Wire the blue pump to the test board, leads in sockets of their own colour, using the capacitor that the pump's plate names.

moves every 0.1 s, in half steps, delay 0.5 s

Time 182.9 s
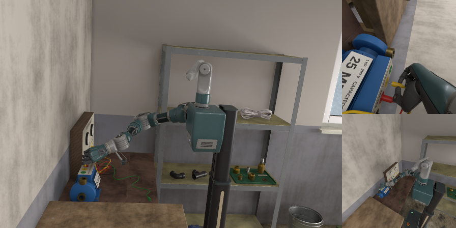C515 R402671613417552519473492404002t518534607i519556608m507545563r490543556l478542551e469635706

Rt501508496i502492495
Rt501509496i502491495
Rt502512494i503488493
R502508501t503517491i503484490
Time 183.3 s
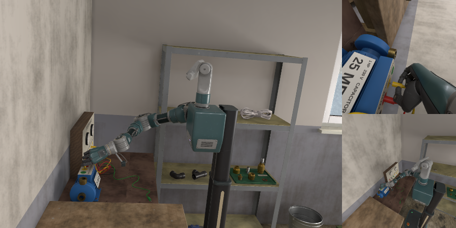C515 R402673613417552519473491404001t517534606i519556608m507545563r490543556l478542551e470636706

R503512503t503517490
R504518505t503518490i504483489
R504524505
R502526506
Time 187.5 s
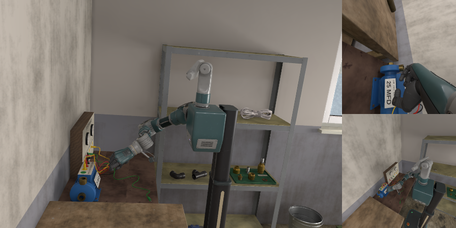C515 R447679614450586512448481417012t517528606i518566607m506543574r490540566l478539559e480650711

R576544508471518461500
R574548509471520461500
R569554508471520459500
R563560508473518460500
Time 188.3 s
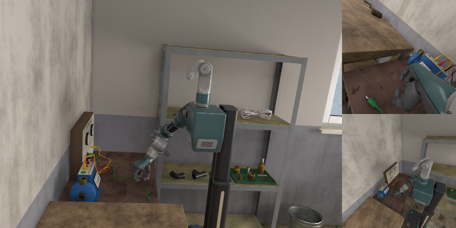C515 R482695617504598479418491443012t517528606i518566607m506543574r490540566l478539559e504664724

R506528498e506498505
hold
hold
R502498499
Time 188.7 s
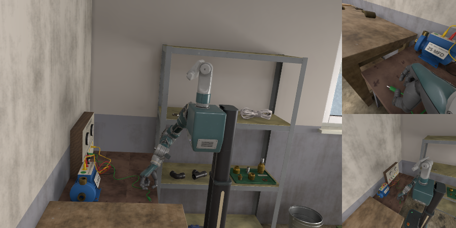C515 R492705617522590463412502453012t517528606i518566607m506543574r490540566l478539559e513665730

R501500498
R491510492502504501500
R485520486503506503500
R488524489
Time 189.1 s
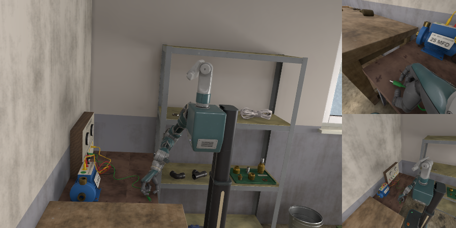C515 R493712617526588459411505454012t517528606i518566607m506543574r490540566l478539559e516665731

R497522497
R502518499
R504514499
R501508498
hold
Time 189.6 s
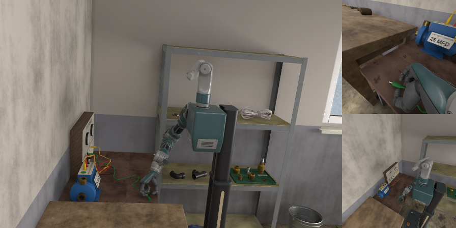C515 R491714616524588460410504456012t517528606i518566607m506543574r490540566l478539559e516668728

hold
Rt501503500i500498500
Rt501505500i500495500
hold
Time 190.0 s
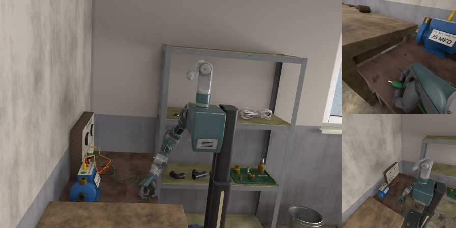C515 R491718616523588460410504457012t517528606i518566607m506543574r490540566l478539559e517668728

Rt500503500i500495500
Ri501495500
Rt500501500i501495500
Rt500502500i501495500
Rt500501500i499500500
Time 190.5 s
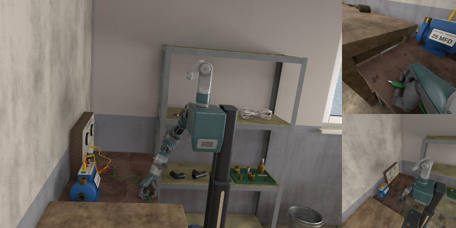C515 R491718616523588460410504457007t518531606i518564608m506543574r490540566l478539559e517668728

Rt500503498i500496498m500500499r500500499l501500499
Rt501508495i501492495m500500497r500500497l501500497
Rt501511494i502489493
Rm500500497r500500497
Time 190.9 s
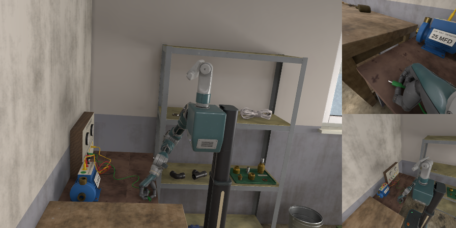C515 R491718616523588460410504457003t518533606i519559608m506543574r490540566l478539559e517668728

Rt501511495i502488494m500500497r500500497l501500498
Rm500500497l501501498
Rt501509496i502490495m500500497r500500497l500501498
Rt501508496i502492495m500500497r500501497l500500498
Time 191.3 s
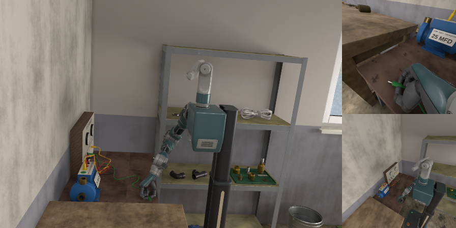C515 R491718616523588460410504457001t518535605i518557607m506544572r490540564l479539558e517668728

Rm500500497l500500498
R504494499m500500497r500501497l500501498
R504486501m500500497l500501498
R506474500
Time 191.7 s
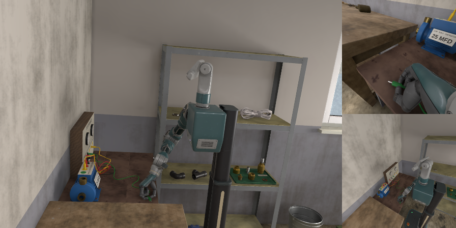C515 R491718616523588460410504457000t518535606i518557608m506544569r490540561l479540555e517668728

R506466500m500501498r500501499l500501499
R506474498
hold
Rr499501499
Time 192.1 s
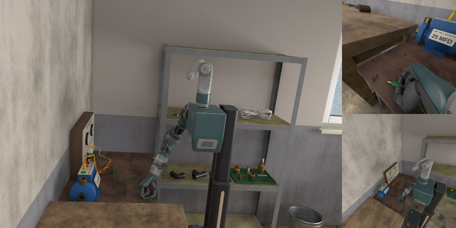C515 R491717616523588460410504457001t518535606i519557608m506544565r490541558l478541552e517668728

hold
R502500499
hold
R499490498501498502500
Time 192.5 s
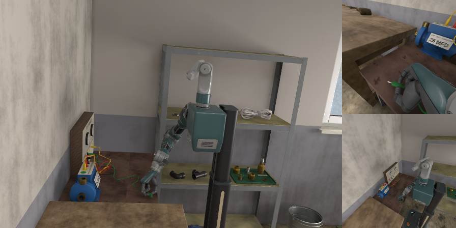C515 R492712616523589460410504457001t518535606i519557608m506544563r490542556l478542551e516667729

R495472497504496505500
R484454495510494512500e467490493
R472440492515492521500e451488484
R459432489521486527500i501491495e437488473
R446428487524484530500e428484463
R437428486527482534500t501509495
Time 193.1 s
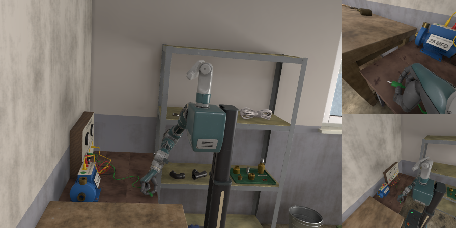C515 R491711616523589460410503456001t518535606i519557608m506545562r490543556l478542551e516667729

R431434486528482536500
R428440484528482536500
R426446483528482536500
R424450483528482536500
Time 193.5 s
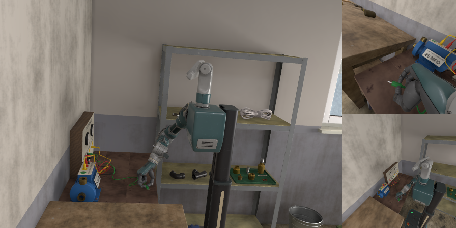C515 R482697615509596474415494448001t518535606i519557608m506545562r490543556l478542551e503664723

R422452484528482536500e441452470
R421456482528482536500t501510495i502490494e446448473
R419460483528482536500
R418464483526482536500t502511494i502488493
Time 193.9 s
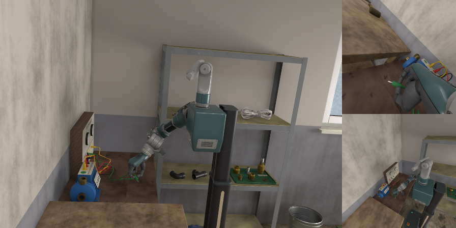C515 R466684613486599493426485435001t518535606i519557608m506545562r490543556l478542551e488658714

R416466484526482536500
R416470484528482536500t501512494
R415474482528480536500
R413480483528480536500e475460487
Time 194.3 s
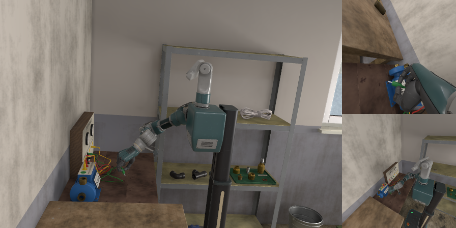C515 R451676611465593507438482424001t518535606i520557608m506545562r490543556l478542551e479651709

R411484483526482536500e479466486
R416490486524484532500e483472486
R427496487521484529500
R441504491515488521500
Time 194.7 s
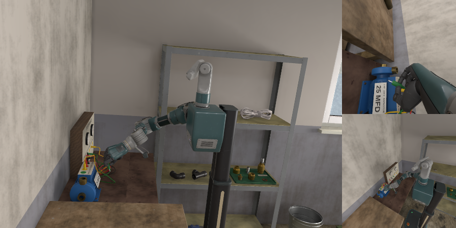C515 R431669608441579518453484413001t518535606i519556608m506545562r490543556l478542551e472643704

R452508494508494512500
R467510495
R486504496
hold
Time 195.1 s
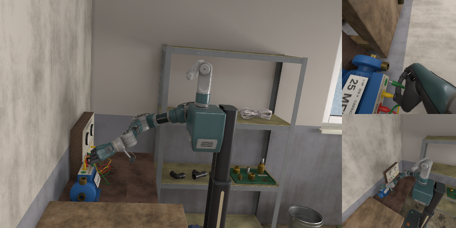C515 R411666605420557522469492405001t518535606i519556608m506545562r490543556l478542551e467635699

hold
hold
hold
hold
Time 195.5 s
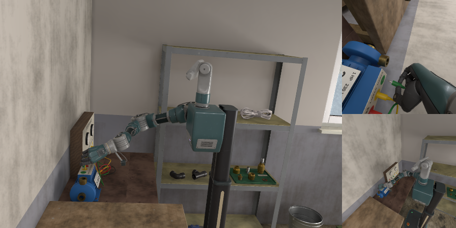C515 R403668604417551521472494404001t518535606i519556608m506545562r490543556l478542551e466635697

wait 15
Rt501508496i502491495
Rt500506498i501494497
Rr500501500
R501502498504500499500
R499512498510500497500t500506497i501493497
R499516498513500496500
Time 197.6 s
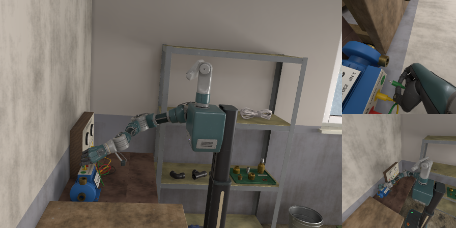C515 R403667604417552521472494404001t518535606i519556608m506545562r490543556l478542551e466635697

R499514498t500507497i501493496
R500510500i502492496
R502512499
R504512499t501508496
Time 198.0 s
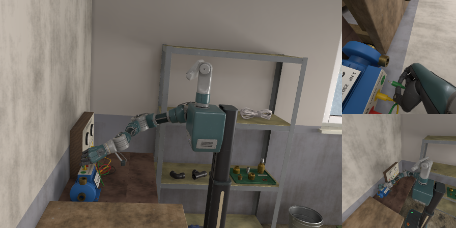C515 R403668604417552522472495404001t518535606i518557608m506545562r490543556l478542551e466635697

R503512497i501492495
R504514499t502510495i501490494
Rt502511495i501489494
R502512499501500498500t502512494i502488493
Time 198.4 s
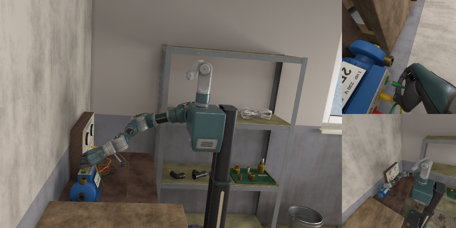C515 R402671604418552525472501404001t518535607i519556608m506545562r490543556l478542551e466635696

Rt503513493i503487492
hold
hold
R504504501
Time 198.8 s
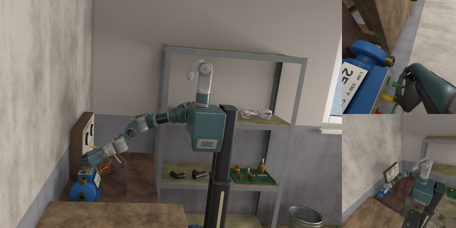C515 R402672604418551524472500404001t516535606i519556608m506545562r490543556l478542551e466635695

R504500499
R504494499
R504488499e497488503
R504484499e495484504
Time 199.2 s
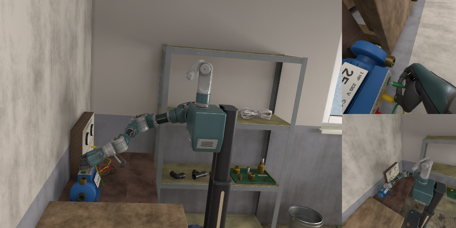C515 R402672604418552525472501404001t516535606i518557609m506545562r490543556l478542551e466635695

R504484499t501510496i502491495
Rt501506497i502494496
R501496498
Ri501493496
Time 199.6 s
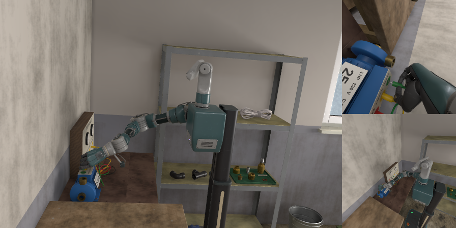C515 R402672604419552525472501404001t517535606i518556608m506545562r490543556l478542551e465634695

R501498498
R504494499
R513476500498500501500t501507497
R521460500496500501500t500508497
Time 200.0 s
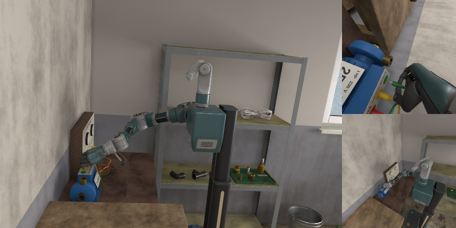C515 R403669604418552525472501404001t518535606i519556608m506545562r490543556l478542551e465632696

R523464499491500505500i501492496
R516484499487500506500
R498514499487500506500t501509496i502491495
R482534497491500505500
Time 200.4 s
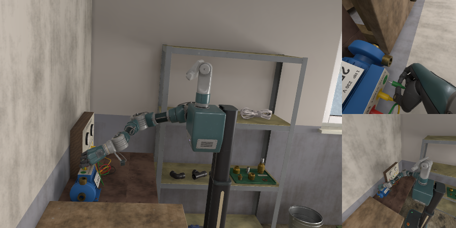C515 R403669604418552525472501404001t518534606i519556608m506545562r490543556l478542551e465632696

R482530497
hold
R503498497500498500500
hold
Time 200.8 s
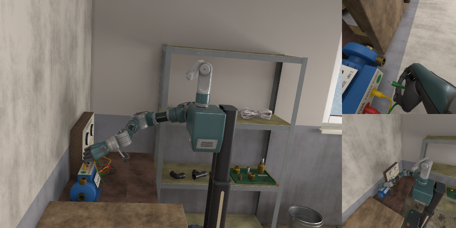C515 R406663604417551521472493404001t517535607i518556609m506545562r490543556l478542551e466634699

hold
R498508499504500499500t501510495i501490494
R496514499507500496500
R497516497
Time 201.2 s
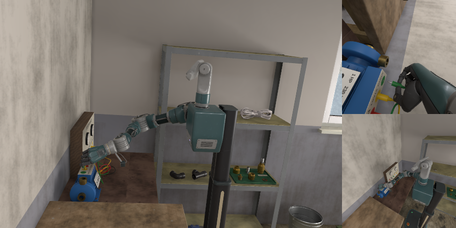C515 R403668604416551519472490405001t517535607i520556609m506545562r490543556l478542551e467636698

R501510498
R504512499
R502510499
R501512498
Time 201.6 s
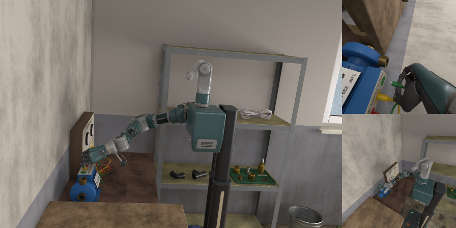C515 R403669604416551520472492404001t517535607i519556609m506545562r490543556l478542551e467636698

R501510498
Rt501511494i501489493
Rt502512494i502488493
Rt503513493i503487492
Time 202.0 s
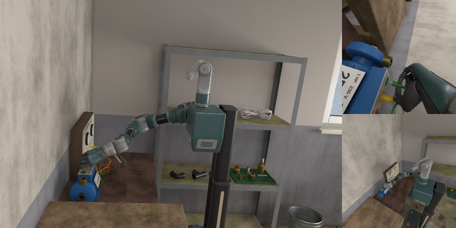C515 R402672604417552520472494404001t517535607i519556609m506545562r490543556l478542551e467637697

hold
R503506497t502515491i503485490
R508508498t503518490i504483489
R513512496t503518489i504483488
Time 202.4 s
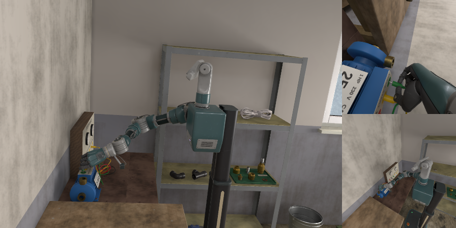C515 R402673604417552520472493404001t517535606i518556608m506545562r490543556l478542551e467637697

R514518498
R511524501e502506501
R507526504
R506532505
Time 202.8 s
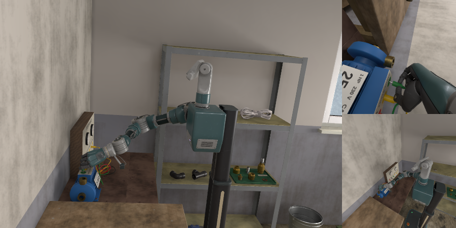C515 R402673604417552520472493404000t517535606i519556609m506545562r490543556l478542551e467638697

R504538507
R502540508
R502534508
R502532508
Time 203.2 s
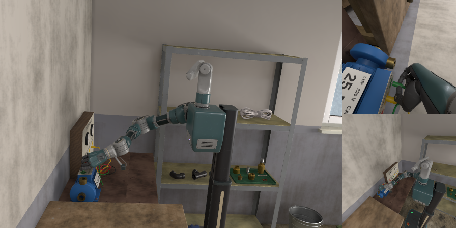C515 R403674604417551520473493404000t515535606i518557609m506545562r490543556l478542551e468638697

hold
hold
R502510501
R505492496t506516492
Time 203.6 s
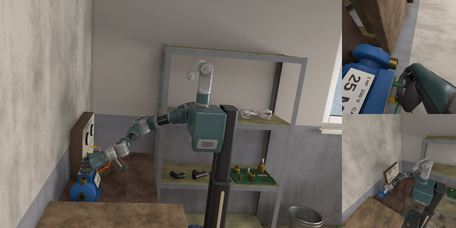C515 R404676604416551519473492404000t514537605i518558609m506545562r490543556l478542551e468640698

R505490494t505511495i503487492m500500503r500499502l500499501
R505492496t503501499i501499497m500499506r500499503l501499503
Rt502494500i499508499m500501508r500498508l501498507
Rt501492501i499509499m500499509r500499505l501498506
